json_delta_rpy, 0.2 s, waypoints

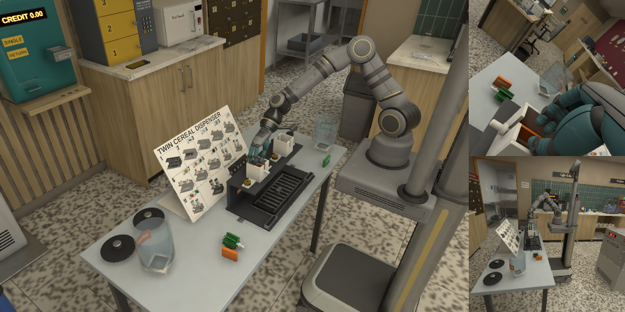R 418 305 205, -6 22 -97, 15 97 21, 14, tips 13 25 103, 18 52 105, 3 52 105. Base. Camera -76 1111 887, 49 -66 -57, -81 -59 -1

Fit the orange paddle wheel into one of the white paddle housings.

{"arm": {"position": {"x": 0.7, "y": -0.7, "z": 20.5}, "rotation": {"roll": 0.1, "pitch": 0.0, "yaw": -0.1}, "grip": 0.19, "thumb": {"thumb_x": -0.1, "thumb_y": 0.3, "thumb_z": 0.6}, "index": {"index_x": 0.0, "index_y": -0.5, "index_z": 0.0}, "middle": {"middle_x": 0.5, "middle_y": -1.0, "middle_z": 0.0}}, "base": {"forward": 0.0, "left": -0.1, "turn_left": 0.0}}
